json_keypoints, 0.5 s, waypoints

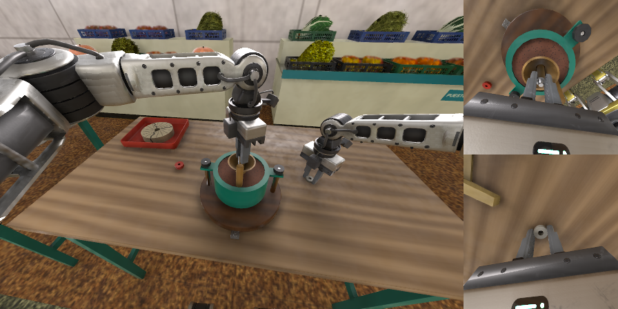R 503 -254 13, 0 0 -100, -80 -59 0, 26. L 436 -4 162, 0 0 -100, -89 -45 0, 16. Base. Head 3 41. Camera 124 5 440, 75 5 -66, 6 -100 0
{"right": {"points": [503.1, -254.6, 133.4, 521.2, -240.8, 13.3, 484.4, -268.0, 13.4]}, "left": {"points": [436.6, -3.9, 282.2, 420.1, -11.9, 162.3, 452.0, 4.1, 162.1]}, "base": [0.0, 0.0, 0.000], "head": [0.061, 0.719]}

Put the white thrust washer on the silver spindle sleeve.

{"right": {"points": [503.0, -254.5, 133.9, 510.9, -248.3, 13.9, 494.8, -260.2, 13.9]}, "left": {"points": [436.4, -3.9, 270.7, 427.0, -8.5, 150.7, 445.0, 0.5, 150.7]}}
